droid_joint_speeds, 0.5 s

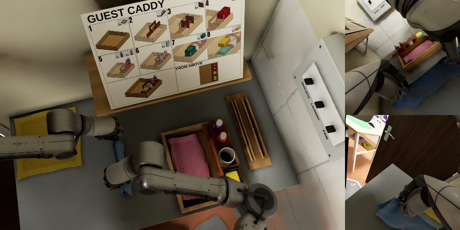R joints 57 32 -54 122 85 -73 -20, 453 57 1000, -1 3 -100, -36 93 4, 0, tips 18 46 132, 25 62 136, 7 61 135, -11 56 131. L joints 96 61 -110 117 90 -19 4, 605 115 1000, 1 -2 -100, -36 93 -2, 0, tips 18 -47 131, 26 -64 136, 6 -63 135, -11 -58 132. Torso joints 774. Base. Camera 323 -122 2083, 34 3 -94, 11 -99 1

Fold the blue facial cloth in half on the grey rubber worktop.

[0.00, 0.00, 0.00, 0.00, 0.00, 0.00, 0.00, 1.00, 0.000, 0.000, 0.000, 0.000, 0.000, 0.000, 0.000, 0.000, 0.000, 0.000, 0.000, 0.000, 0.00, 0.00, 0.00, 0.00, 0.00, 0.00, 0.00, 1.00, 0.000, 0.000, 0.000, 0.000, 0.000, 0.000, 0.000, 0.000, 0.000, 0.000, 0.000, 0.000, 0.000, 0.000, 0.000, 0.000]
